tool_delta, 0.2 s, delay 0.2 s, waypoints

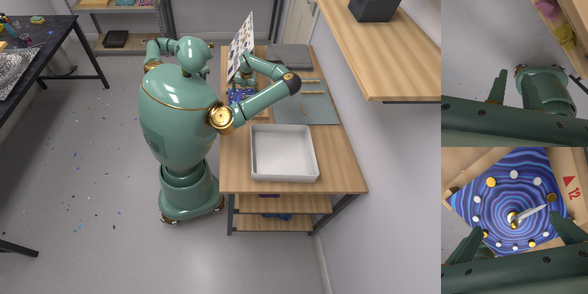R 120 900 1013, 0 100 1, 95 0 -32, 110. L -131 985 1238, -1 100 -1, 57 0 -82, 25. Base. Camera 1797, -1 82 58, 100 2 0

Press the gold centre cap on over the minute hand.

R501500483500500502500 L500500500500500500500 B500500500
